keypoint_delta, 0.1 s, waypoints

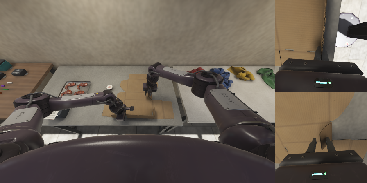R 91 696 418, -6 100 -3, 100 6 -4, 33. L -97 718 223, 17 99 0, -4 1 -100, 3. Base. Head 0 57. Camera 1556, 0 84 54, 100 0 0

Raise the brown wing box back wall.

R529509530515501481503496482 L499504499502500503502500494 B500500500 E499500
